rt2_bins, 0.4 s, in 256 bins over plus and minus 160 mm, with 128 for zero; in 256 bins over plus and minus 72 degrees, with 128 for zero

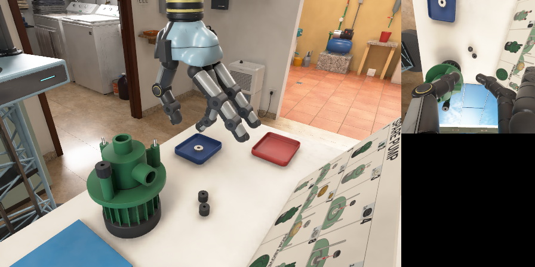R 729 -9 246, 4 -1 -100, 98 -20 4, 35, tips 0 -30 176, 30 122 160, 0 28 178, -30 124 157. Base. Camera 896 -412 467, -29 81 -51, 94 35 3

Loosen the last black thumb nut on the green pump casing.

0 104 97 158 128 128 57 196 128 128 128 128 129 127 128 128 128 128 128 128 128 128 128
